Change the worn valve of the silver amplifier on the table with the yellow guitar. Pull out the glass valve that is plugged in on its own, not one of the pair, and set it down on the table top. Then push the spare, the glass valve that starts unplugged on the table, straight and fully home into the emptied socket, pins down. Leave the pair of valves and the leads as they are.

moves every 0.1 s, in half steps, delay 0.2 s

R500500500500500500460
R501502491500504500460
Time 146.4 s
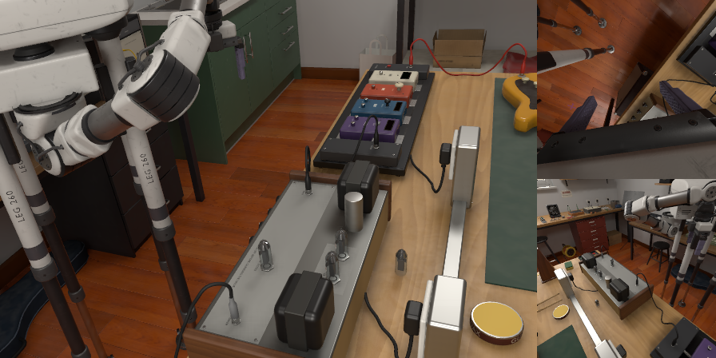C532 R463597518500600500592500539110e454564432

R505504477500508500460
R510510453500516500500
R516518426500526500500
R522524405500532500460
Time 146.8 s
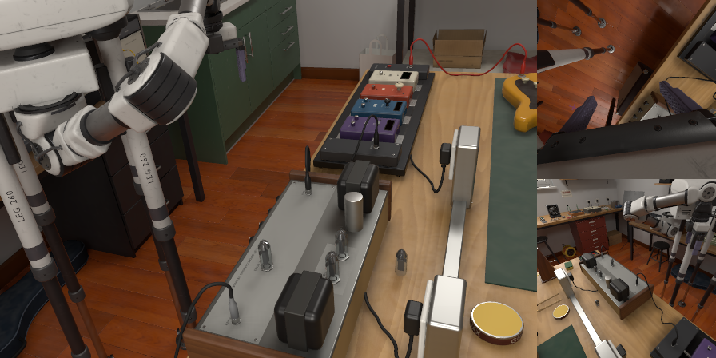C532 R464598513500600500594500534099e451565428

R524524396500536500462
R525524393500538500500
R525526393500538500500
R525526393500538500500
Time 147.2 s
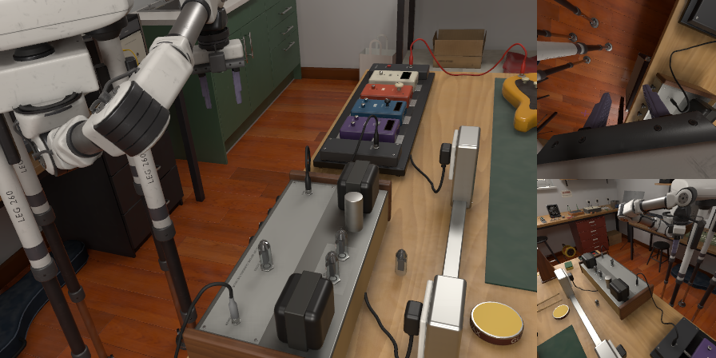C532 R468603492500600500600500509046e440571411

R525526393498538501500e423510443
R525524393498538501500e415496451
R523524394500538500500e422504458
R524524392499538498500e432516463
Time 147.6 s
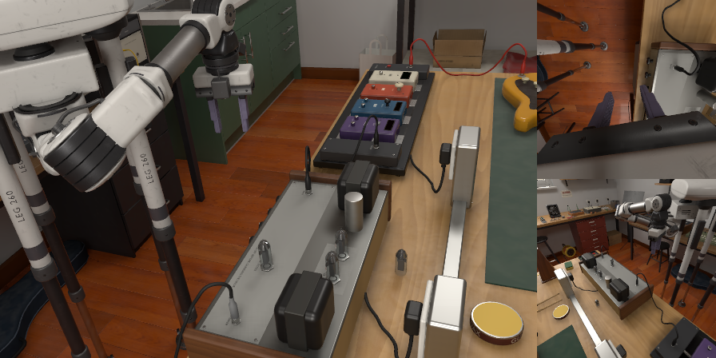C532 R473608469500600500598500482046e424574399

R526526391500538500500
R525526393498538501500
R525524393498536501500
R525524393497536499500
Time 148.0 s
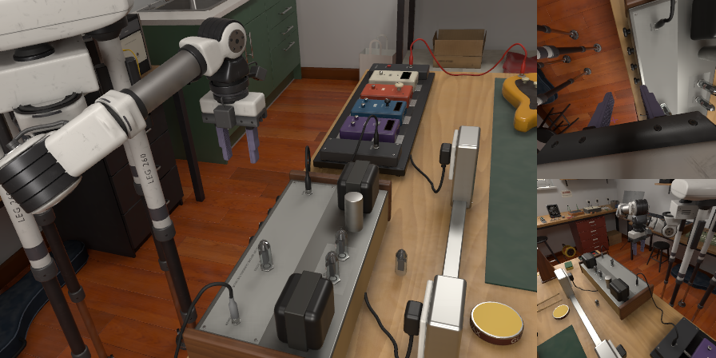C532 R478613447500600501589501455046e411578392

R525526393499538498500
R524526398500538500500
R523524400500534500500
R520518418500528500500
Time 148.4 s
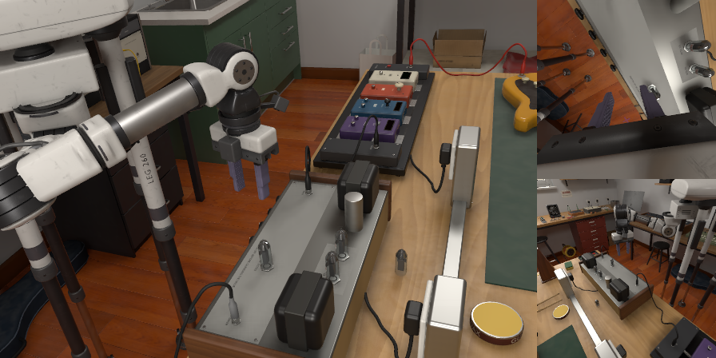C532 R483619425500600501574500433046e403581389

R514512445497520499500
R507506470497510499500
R503502489
hold
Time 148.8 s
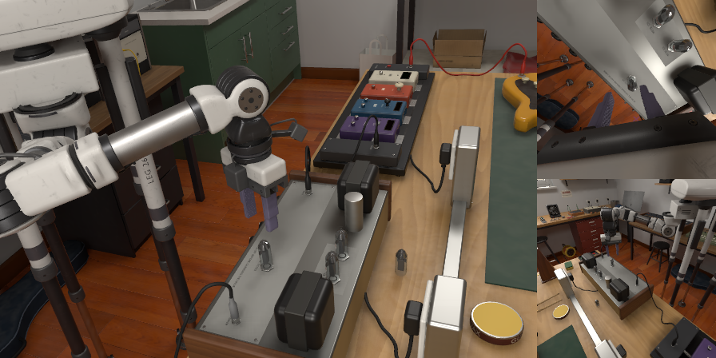C532 R486622412500600500563500423046e401582388

R501500502500500500500
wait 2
R500502500
R499508496
R498520494
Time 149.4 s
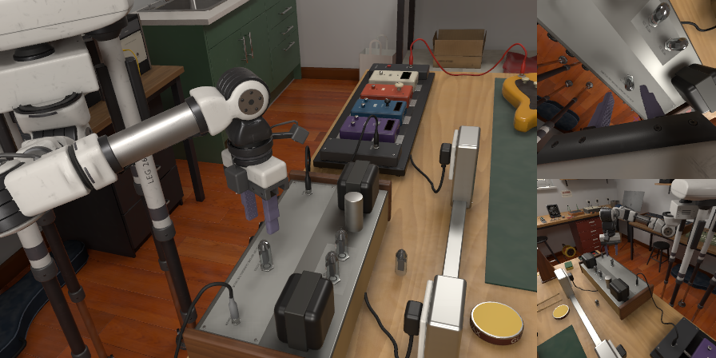C532 R486622411500600500563500422046e401582388

R497540490
R497556490
R498558492
R499552498
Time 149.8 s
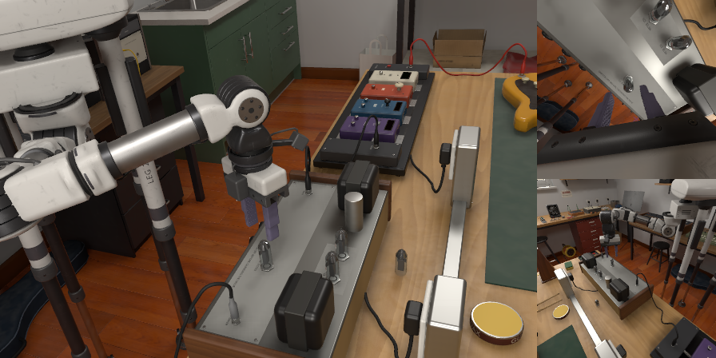C532 R485628410500600500563500422046e400586387

R500538500
R500526500
R500512500
hold
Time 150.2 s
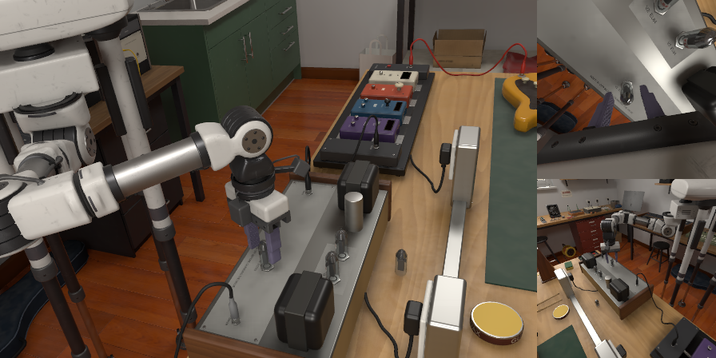C532 R485637409500600500563500422046e399590386

R500500500
R500500500500500500460
R500500500500500500460
R500500500500500500460
R500500500500500500461
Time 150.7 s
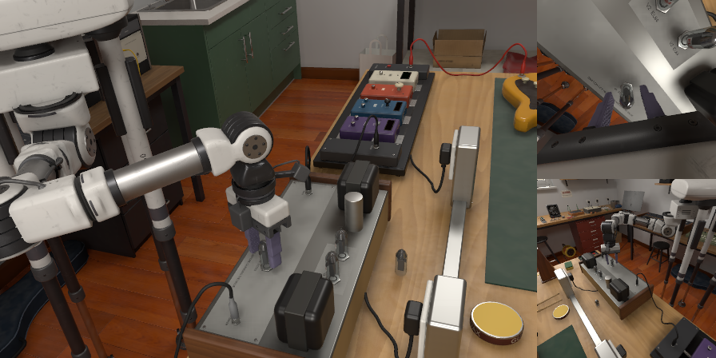C532 R485638409500600500563500422039e399591386

hold
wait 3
R498490501
R498478501500502500500
R498458501500510500500
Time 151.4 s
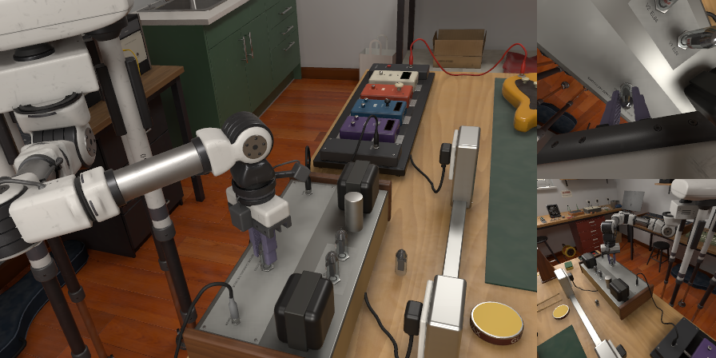C532 R485638409500600500563500422020e399590386

R502450499500518500500
R504436499501528502500e509470508
R506428500501536502500
R523430499500538500500
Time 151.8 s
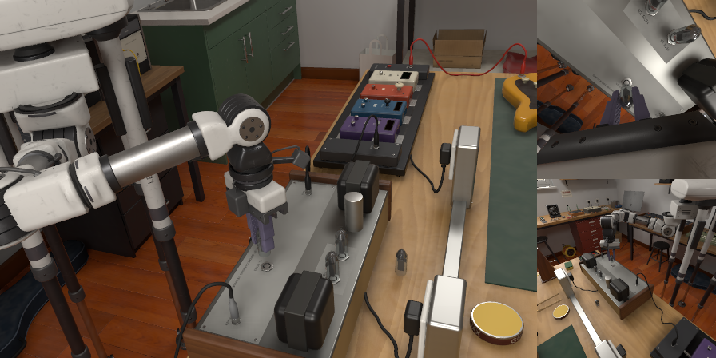C532 R485630409500600500556500417020e399587386

R544442499500538500500
R562466497500538500500
R575488497500540500500
R580498495500540500500
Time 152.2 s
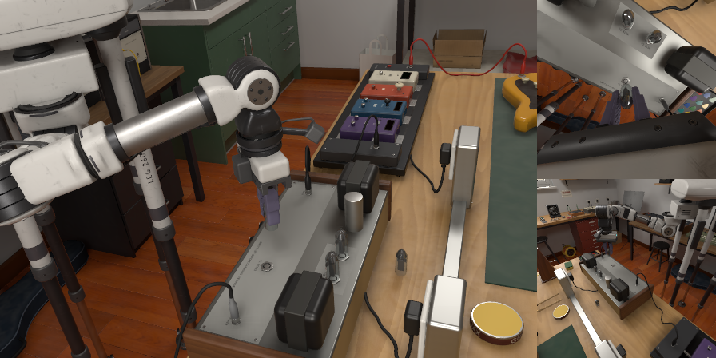C532 R493616409500600500528500404020e408578391

R580500495500538500500
R580500495497538499500
R581502497497540499500
R581504497500540500500
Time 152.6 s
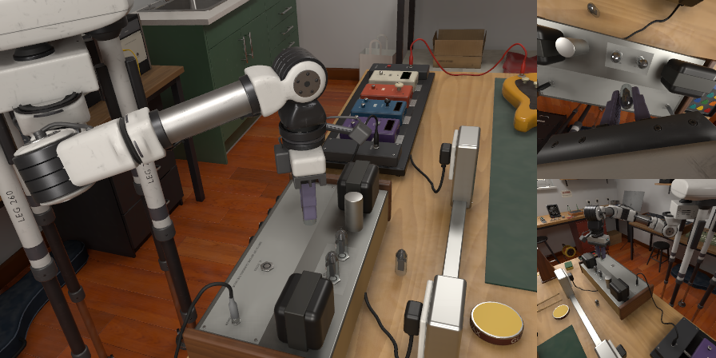C532 R510615408500600500500500400020e423576397

R580508495500538500500
R578518494497538499500
R575530497497534499500
R572552496500522500500
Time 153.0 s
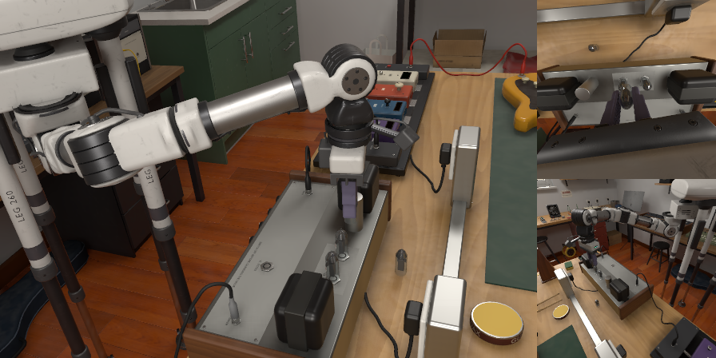C532 R526617407500600500472500404020e439577407

R570574497
R561594495
R549606497
R535608497
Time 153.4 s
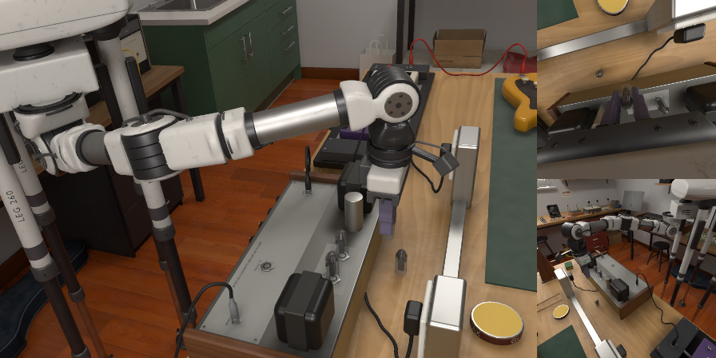C532 R540630406499600501462501407020e453585418

R523602499
R510578499
R504550501
R500524500
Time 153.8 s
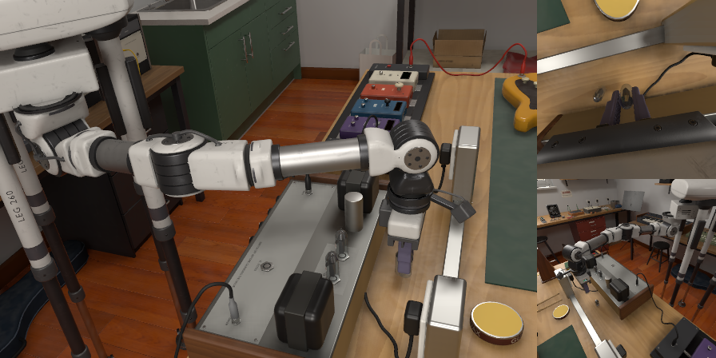C532 R545650406500600500463500407020e457596421

R500508500
hold
hold
hold
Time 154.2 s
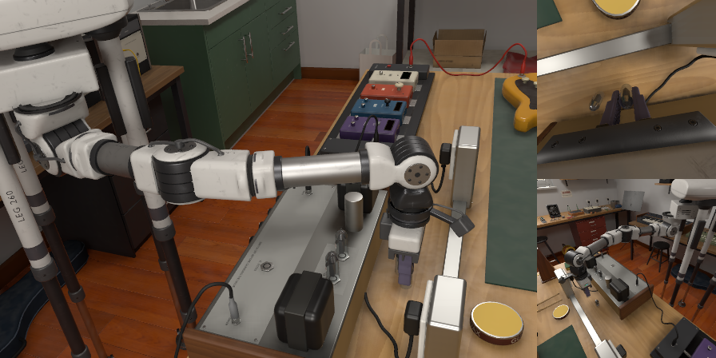C532 R546653406500600500463500407020e457597421

R500516500
R500530500
R500540500
R500538500
R501532502
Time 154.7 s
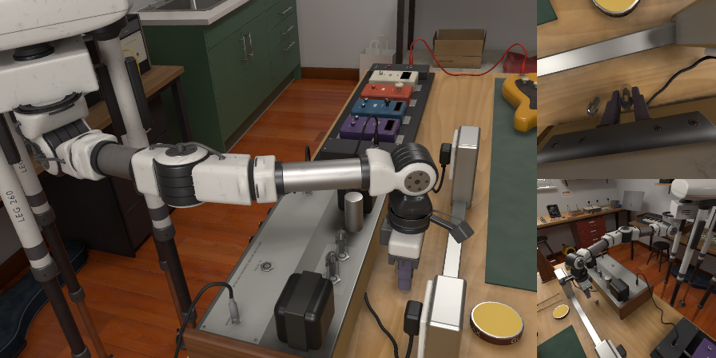C532 R546658406500600500463500407020e457600420

R501522502500500500526
R500510500
hold
R500508500500500500500
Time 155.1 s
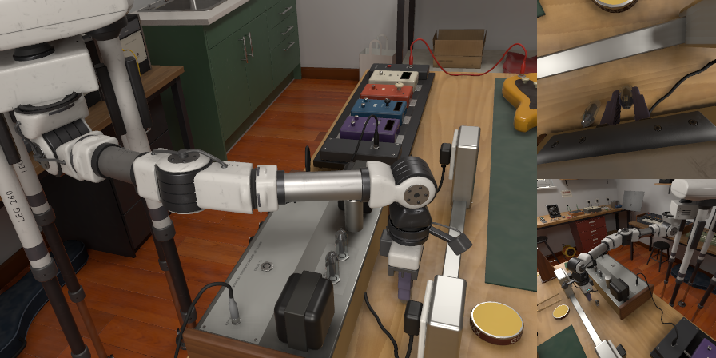C532 R546662406500600500463500407020e457602420

hold
R500498500
hold
hold
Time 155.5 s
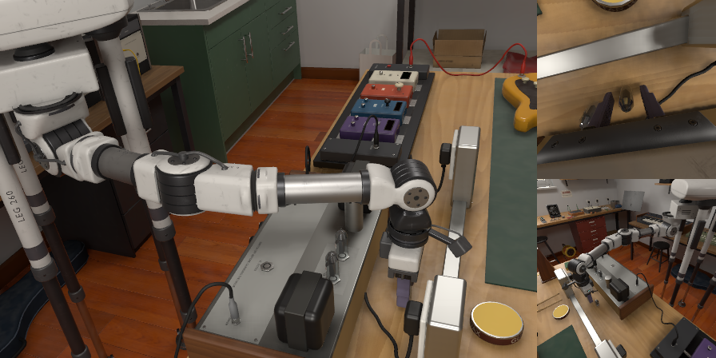C532 R546663406500600500463500407046e457602420

hold
R500488500
R500474500
R500452500
R501436504
